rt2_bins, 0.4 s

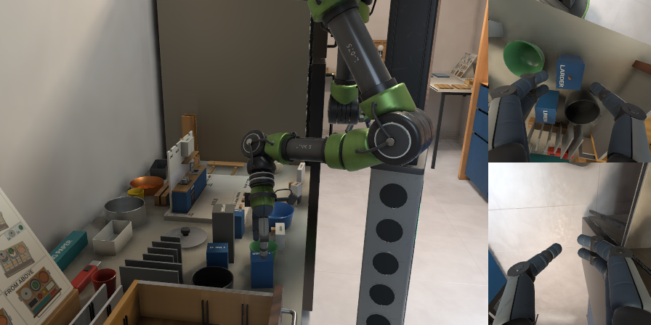R 92 -621 151, 0 0 -100, 96 29 0, 23, tips 0 -21 146, 12 20 147, -12 20 147. L 161 257 113, 0 0 -100, -45 89 0, 64, tips 0 41 145, 12 -40 147, -12 -40 146. Base. Camera -191 1126 640, 39 -86 -32, -91 -42 0

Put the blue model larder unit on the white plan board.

0 128 128 128 128 128 128 207 128 128 128 128 128 128 128 128 128 129 128 96 128 128 128 125 128 128 128 128 128 128 128 128 128 128 128 128
